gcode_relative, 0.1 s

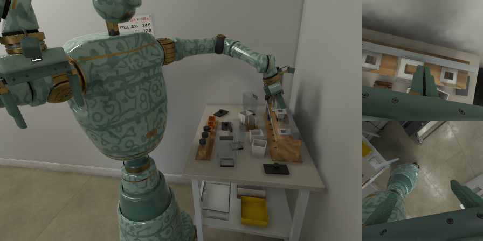R 251 -341 456, 0 0 -100, 0 -100 0, 110. L 526 463 198, 39 16 -91, 39 -92 0, 3. Base. Camera 730 -490 610, -58 68 -45, 79 61 -10

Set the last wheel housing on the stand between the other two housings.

T2 G91 G1 X0.0 Y0.0 Z0.0 A0.0 B0.0 C0.0 S0.0
